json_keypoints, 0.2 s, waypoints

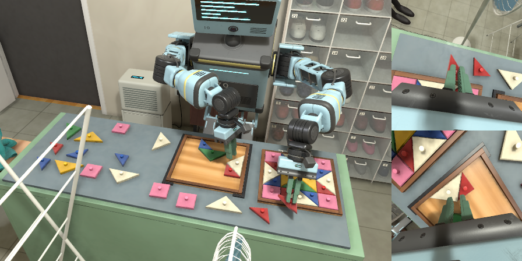R 586 82 85, 9 17 -98, 91 -42 1, 16. L 749 291 87, 50 0 -87, 2 -100 1, 7. Base. Camera 1488 162 858, -78 -18 -60, -24 97 1
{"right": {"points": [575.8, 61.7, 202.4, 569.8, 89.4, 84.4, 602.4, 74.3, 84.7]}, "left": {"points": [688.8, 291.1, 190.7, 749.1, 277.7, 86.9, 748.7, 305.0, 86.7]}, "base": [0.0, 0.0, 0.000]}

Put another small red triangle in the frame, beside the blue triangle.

{"right": {"points": [589.9, 8.0, 206.2, 591.3, 40.7, 89.3, 621.0, 20.4, 89.6]}, "left": {"points": [655.1, 268.9, 195.7, 711.6, 244.5, 91.9, 716.3, 268.8, 91.7]}, "base": [0.1, 0.1, 0.000]}
